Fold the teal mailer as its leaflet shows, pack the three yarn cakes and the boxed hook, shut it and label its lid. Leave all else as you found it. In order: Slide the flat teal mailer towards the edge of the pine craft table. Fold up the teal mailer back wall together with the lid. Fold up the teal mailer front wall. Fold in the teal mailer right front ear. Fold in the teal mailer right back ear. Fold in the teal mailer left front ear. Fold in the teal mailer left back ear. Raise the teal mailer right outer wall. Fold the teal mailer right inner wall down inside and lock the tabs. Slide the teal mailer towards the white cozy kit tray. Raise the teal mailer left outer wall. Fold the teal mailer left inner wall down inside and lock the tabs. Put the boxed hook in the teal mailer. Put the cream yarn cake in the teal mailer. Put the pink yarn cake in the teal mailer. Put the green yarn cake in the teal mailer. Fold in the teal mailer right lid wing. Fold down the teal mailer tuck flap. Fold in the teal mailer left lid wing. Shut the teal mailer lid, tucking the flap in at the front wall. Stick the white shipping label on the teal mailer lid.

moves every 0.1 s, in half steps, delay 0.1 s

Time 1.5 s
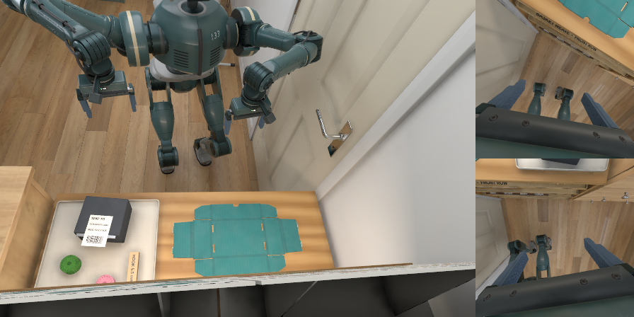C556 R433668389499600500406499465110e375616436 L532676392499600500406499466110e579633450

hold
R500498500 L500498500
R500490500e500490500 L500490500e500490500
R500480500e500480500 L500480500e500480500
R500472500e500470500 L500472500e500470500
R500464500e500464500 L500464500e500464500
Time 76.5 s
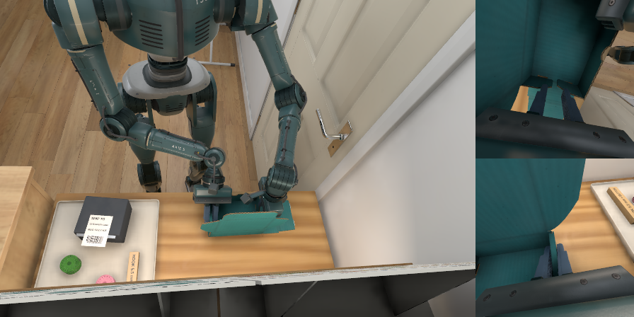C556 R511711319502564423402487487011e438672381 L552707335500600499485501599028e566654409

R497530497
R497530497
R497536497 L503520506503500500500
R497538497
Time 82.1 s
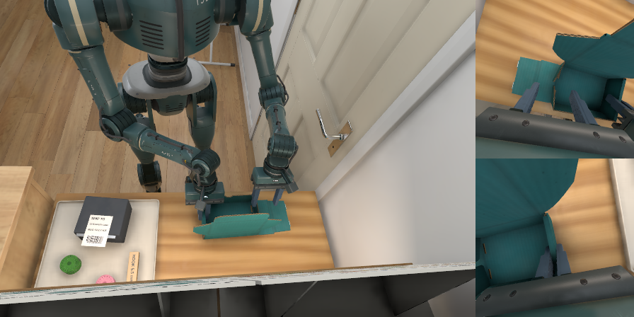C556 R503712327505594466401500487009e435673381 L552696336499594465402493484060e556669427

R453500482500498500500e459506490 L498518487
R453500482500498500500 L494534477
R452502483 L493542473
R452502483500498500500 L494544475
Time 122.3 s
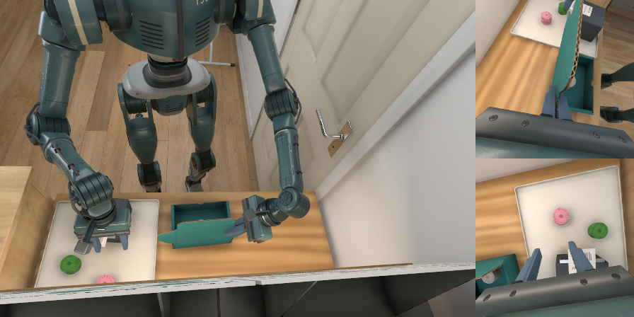C556 R447692292504597475401500485053e401661360 L522689311436576490484500599002e554644391

R484548439506500500500
R487570459501500501500
R494552480
hold
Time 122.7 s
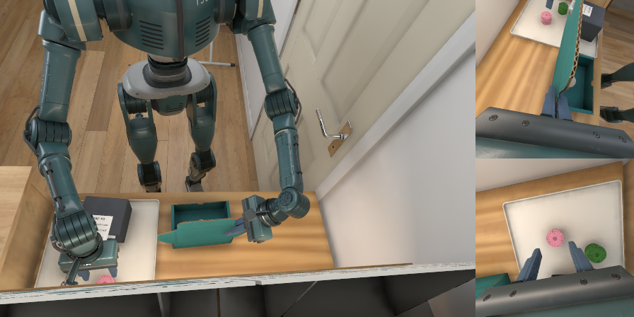C556 R444702280503598480401500485053e405658356 L522689311436576490484500599002e554644391

R501502501
hold
R500504500500500500511
R501518496
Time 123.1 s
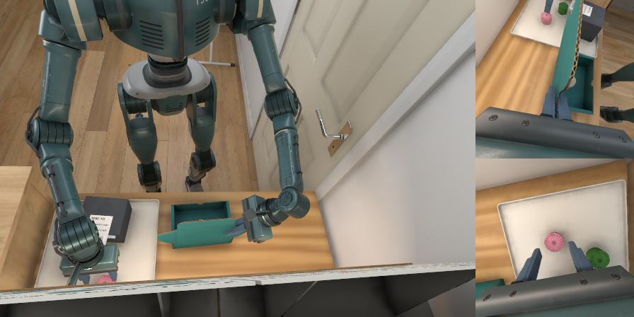C556 R444703280503598479401500485054e405658356 L522689311436576490484500599002e554644391

R503532494
R503534494
R503530494
R503528494
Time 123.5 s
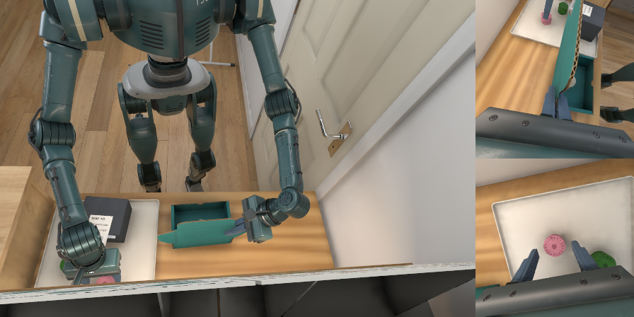C556 R444709279503598479401500485064e407659356 L522689311436576490484500599002e554644391

R501526496
R500514497
R499504499
hold
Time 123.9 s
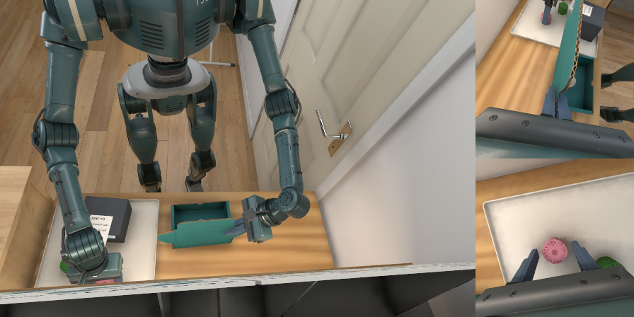C556 R445714278503598479401500485064e408659356 L522689311436576490484500599002e554644391

hold
R500500500500500500471
hold
hold
hold
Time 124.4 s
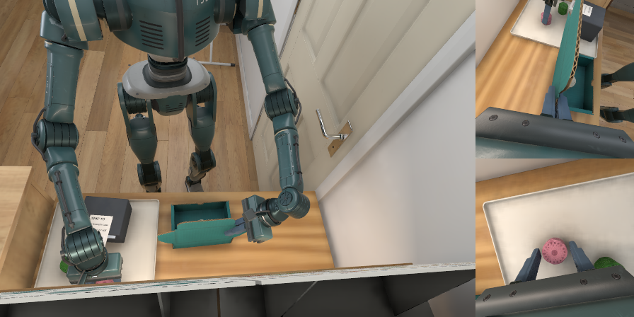C556 R444714278503598479401500485047e408659356 L522689311436576490484500599002e554644391

hold
hold
R501486501
R503460503
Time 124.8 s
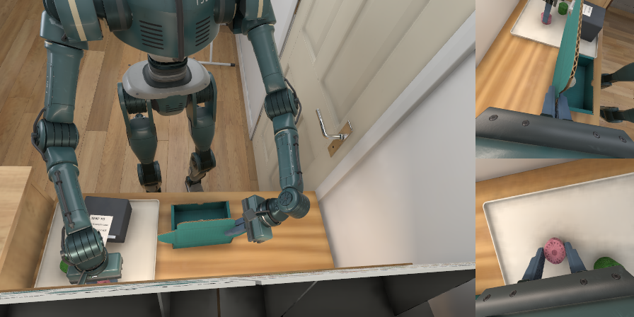C556 R445713278503598479401500485038e408659356 L522689311436576490484500599002e554644391

R506440503
R507434504500500500496
R507438507
R507442513
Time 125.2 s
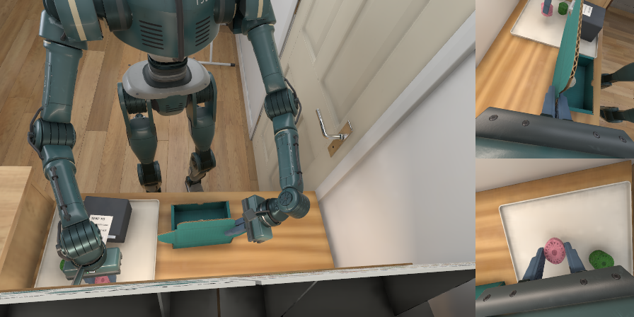C556 R446701279503598479401500485038e406657354 L522689311436576490484500599002e554644391

R509452525499500499500
R510464541497500500500
R513480558496502499500
R516492575493502499500e471528541
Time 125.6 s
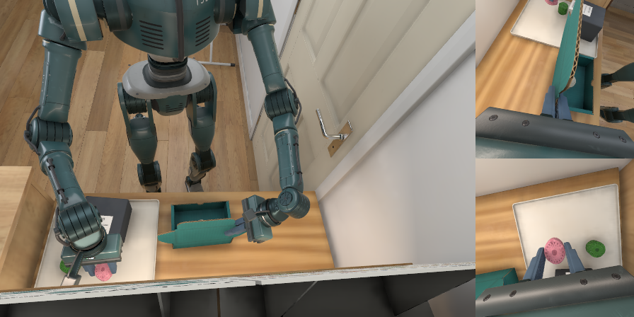C556 R447692284503597478401500485037e404658356 L522689311436576490484500599002e554644391

R522502583493502499500
R530508583494502497500
R542510577496504496500
R553510569496504496500
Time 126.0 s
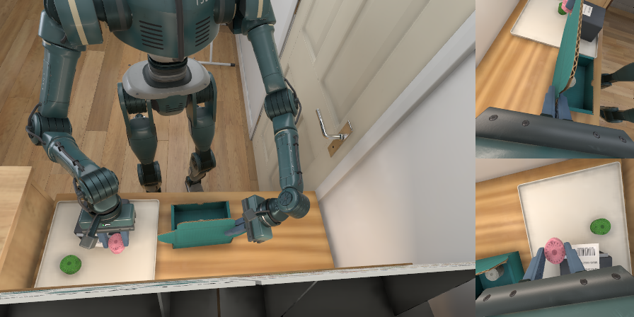C556 R453692304505596472401501487037e400666368 L522689311436576490484500599002e554644391

R568512559497506494500
R580512550497508494500
R587512543500508494500
R591512539503508494500
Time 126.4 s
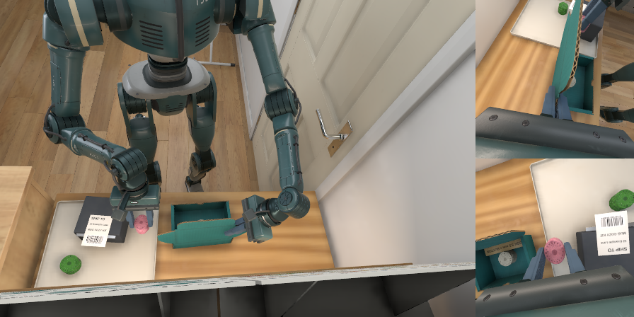C556 R468694316507595469400505492037e410671373 L522689311436576490484500599002e554644391

R592510535506508494500
R594508530507508496500
R595504523510506496500
R598504518513506496500
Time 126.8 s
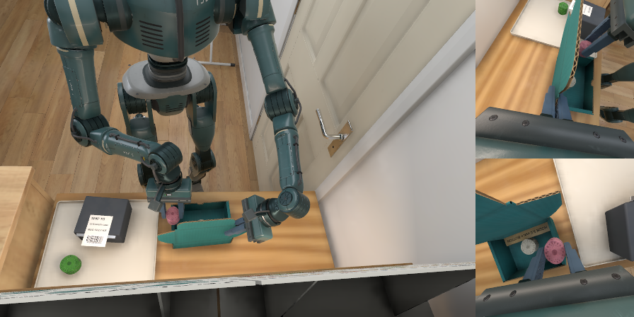C556 R489696324508596473400508499037e427671374 L522689311436576490484500599002e554644391

R599502516514508497500
R599500516514508497500
R575500512511506497500
R535500504
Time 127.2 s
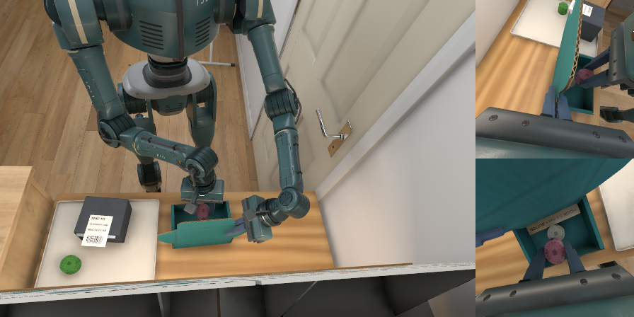C556 R510697327509598483401510505037e445666373 L522689311436576490484500599002e554644391

hold
hold
R499500501
hold
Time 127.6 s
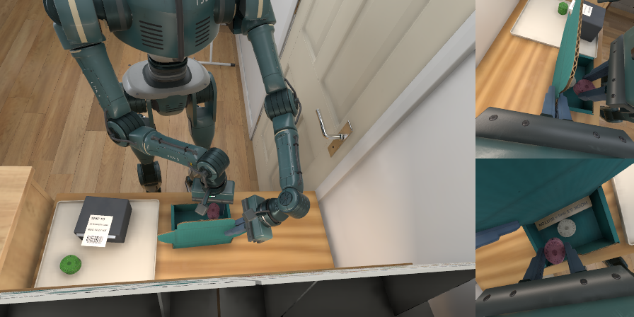C556 R512697327509598484401510506037e446666373 L522689311436576490484500599002e554644391

R499504501
R500520506e492504500
R499540510
R499546510500502500500
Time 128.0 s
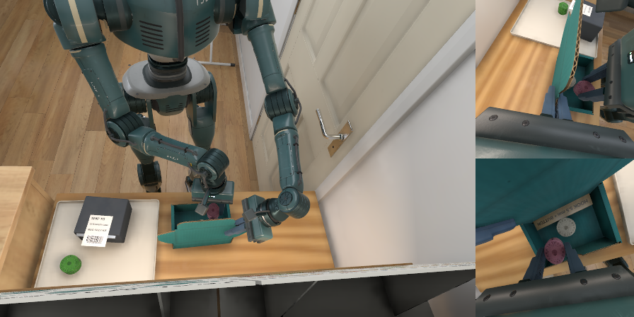C556 R512701329509598484401510506037e444667374 L522689311436576490484500599002e554644391

R500544506
R500542503
R500538503
R500530500
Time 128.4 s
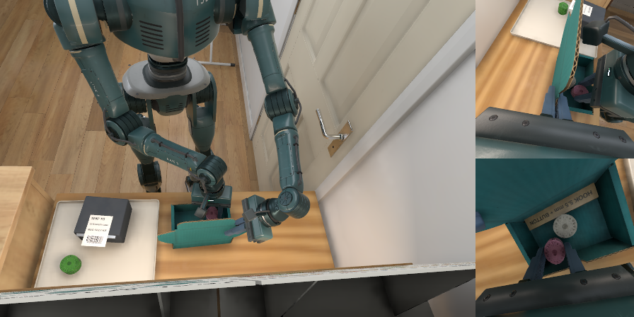C556 R512710330509598484401510507037e443668376 L522689311436576490484500599002e554644391

R500524500
hold
R500504500
hold
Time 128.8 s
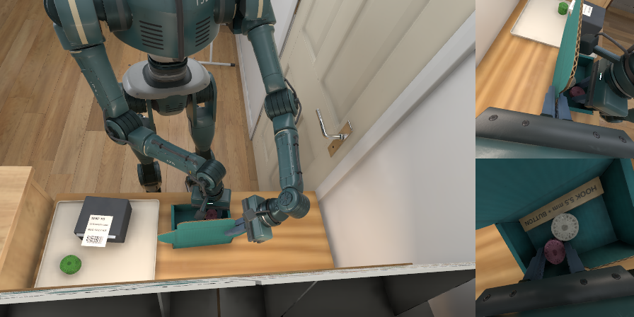C556 R512714330509598484401510507037e443669377 L522689311436576490484500599002e554644391

hold
R500500500500500500511
hold
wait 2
R500496500
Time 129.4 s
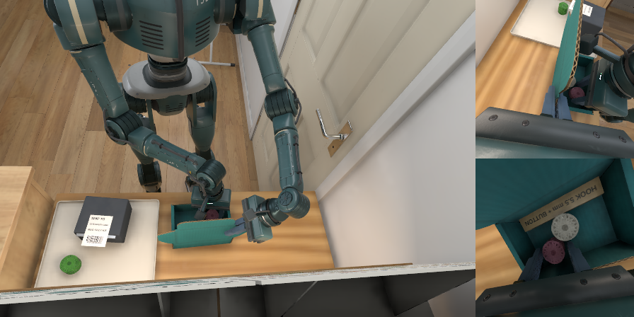C556 R512714330509598484401510507048e443669377 L522689311436576490484500599002e554644391

R500470500
R497444500
R482440496493500501500
R460448492486500503500
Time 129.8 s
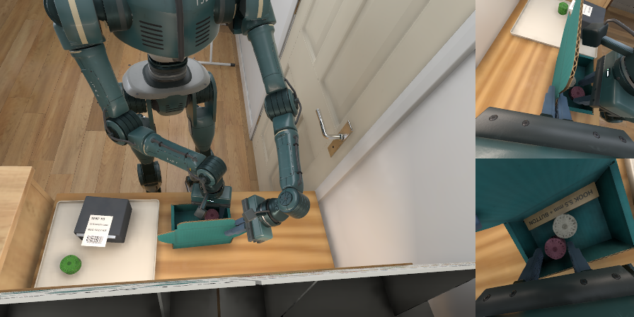C556 R511706330509598483401510507048e443668376 L522689311436576490484500599002e554644391

R435462489482498502500
R415474486482498502500
R405484479487500504500
R404490475e422506494
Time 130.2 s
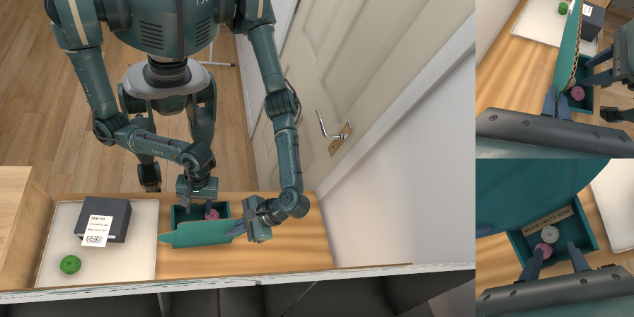C556 R496698327508595471401510505048e428672376 L522689311436576490484500599002e554644391

R405492474500500503500
R404494475500498503500
R404494475500498503500
R405494474501500504500
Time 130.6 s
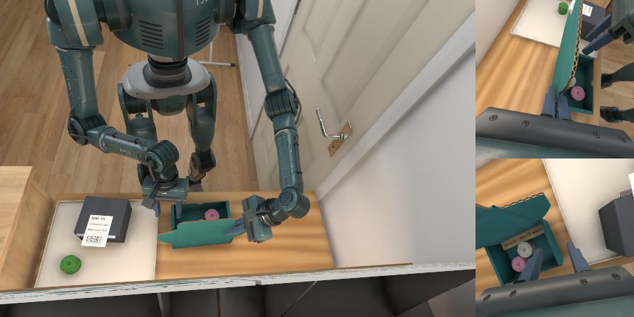C556 R477696322506595470400508504048e416673376 L522689311436576490484500599002e554644391

R405492474
R404492472500500503500
R404494472501500504500
R406494470
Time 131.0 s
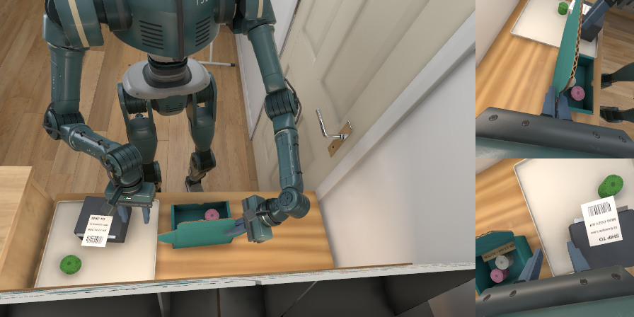C556 R454694315504595470400506504048e397670377 L522689311436576490484500599002e554644391

R411492465503500503500
R413492460506500503500
R416492451507500504500
R422492445510500504500
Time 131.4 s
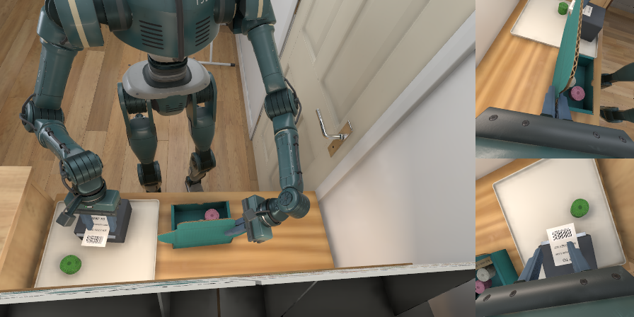C556 R434692307502596473400503504048e387665375 L522689311436576490484500599002e554644391

R429504447510500504500
R440520450507500504500
R460550458
R479568468
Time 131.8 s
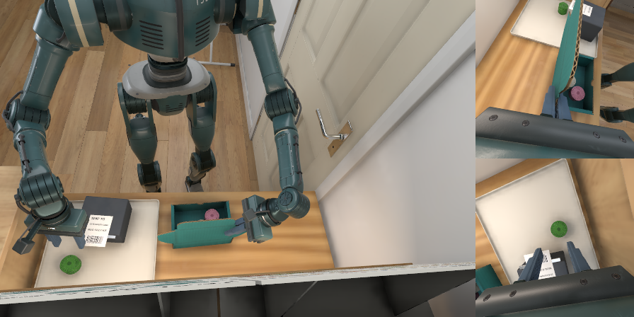C556 R420695295500598479400501504048e385661370 L522689311436576490484500599002e554644391

R493550482
R499518493499500501500
hold
hold
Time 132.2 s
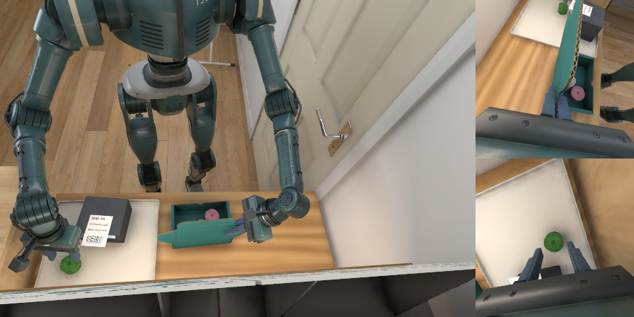C556 R418703292499598479400500504048e386662370 L522689311436576490484500599002e554644391

R501500501
hold
R501500501
hold
R501498501
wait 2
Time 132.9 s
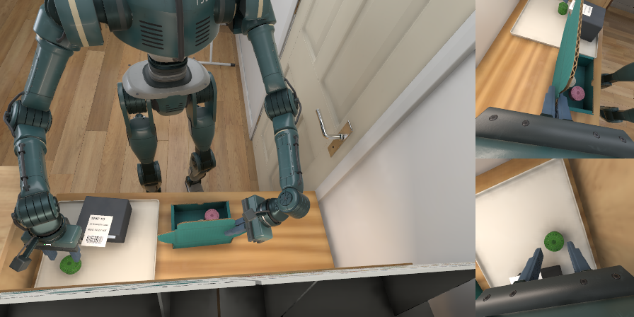C556 R419703292499598479400500504048e386662370 L522689311436576490484500599002e554644391

R500518494500500500516
R501532490500498500500
R503536489
R501532490
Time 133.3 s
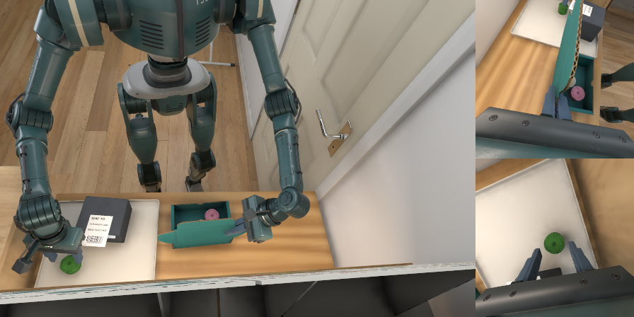C556 R419708291499598479400500503062e387663370 L522689311436576490484500599002e554644391

R500528492
R499524496
R499514499
R500506500
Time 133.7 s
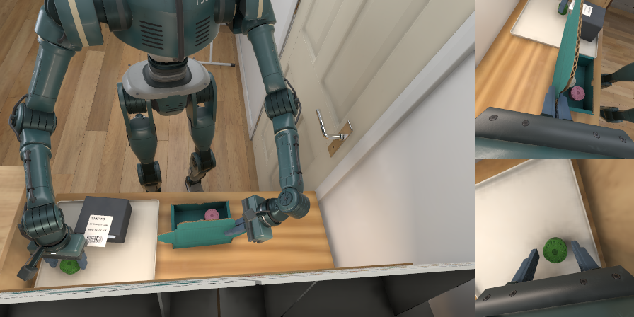C556 R419713290499598479400500503064e389663370 L522689311436576490484500599002e554644391

hold
hold
R500500500500500500471
hold
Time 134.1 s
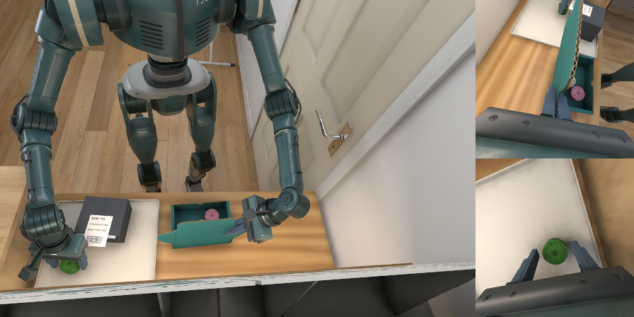C556 R419714289499598479400500503064e389663370 L522689311436576490484500599002e554644391

hold
hold
hold
hold
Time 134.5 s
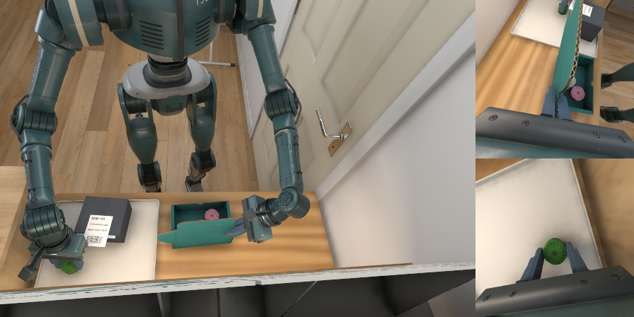C556 R419714289499598479400500503041e389663370 L522689311436576490484500599002e554644391

R500494500
R501464501
R500432503
R500416506500500500497
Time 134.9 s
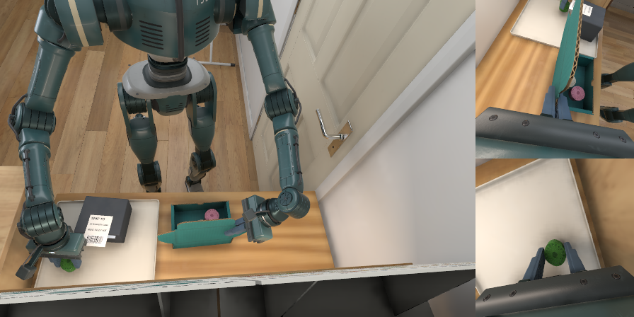C556 R419708290499598479400500503038e388663369 L522689311436576490484500599002e554644391

R503418506
R513430513500498500500
R523444520499496501500
R538462529499494501500
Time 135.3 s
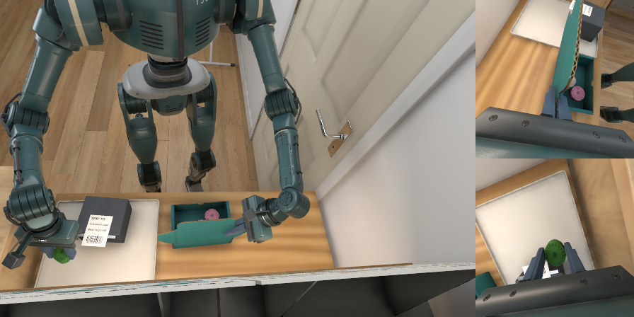C556 R422691293499598478400500501037e386660367 L522689311436576490484500599002e554644391

R554476539499494501500e508506500
R565492548497492503500
R573502552496490501500
R580506553497490503500
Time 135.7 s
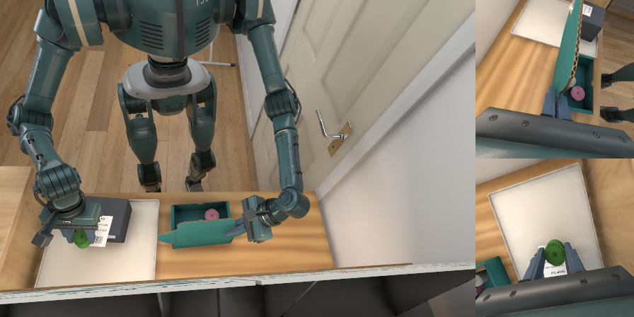C556 R435688303499597476400498495037e389663368 L522689311436576490484500599002e554644391

R582508550497490503500
R585510545497488503500
R585514542497488503500
R589514538497490503500
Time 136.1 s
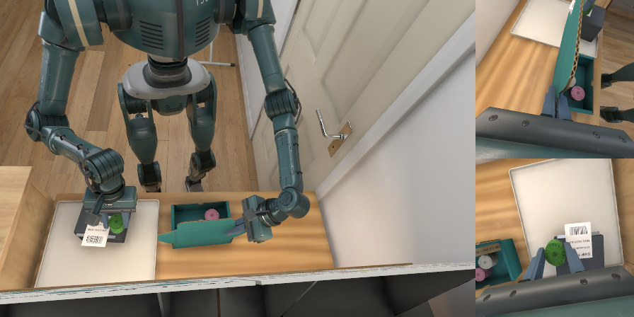C556 R453690313499596473401495487037e399667369 L522689311436576490484500599002e554644391

R589516535497490503500
R589518532500488503500
R591518530500488503500
R592516526503488503500
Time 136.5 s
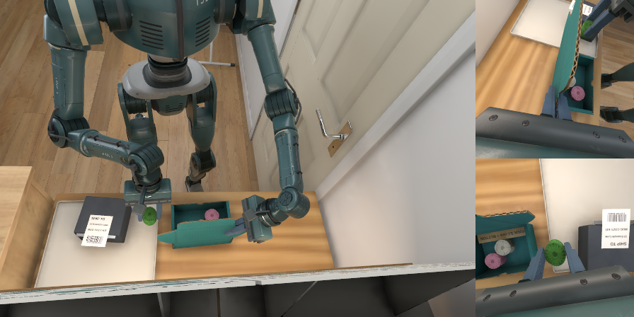C556 R473694320498596472403492479037e413669368 L522689311436576490484500599002e554644391

R594514522509486506500
R595512518513482507500
R588508513516482507500
R554504508511490506500
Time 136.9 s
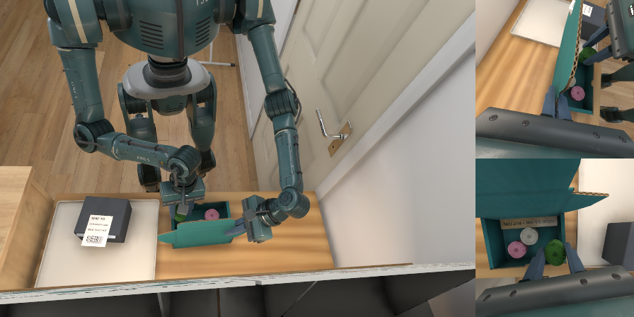C556 R493697324496598481406490467037e431666365 L522689311436576490484500599002e554644391

R518500504504496501500
hold
hold
hold
